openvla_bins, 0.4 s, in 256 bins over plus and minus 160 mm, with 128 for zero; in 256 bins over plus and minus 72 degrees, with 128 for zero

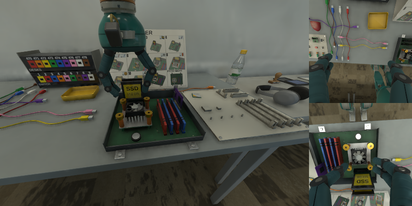R -62 -38 268, 0 83 55, -99 8 -11, 57, tips 0 -37 145, 12 36 146, -12 36 146. L -425 -206 175, -1 84 54, 99 -7 12, 126, tips 0 75 145, 12 -74 147, -12 -74 147. Base. Head -8 33. Camera 235, 0 -84 -54

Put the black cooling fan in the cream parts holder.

131 150 142 128 128 128 116 128 128 128 128 128 128 128 128 128 128 128 128 128 128 128 255 128 128 128 128 128 128 128 128 128 128 128 128 128 128
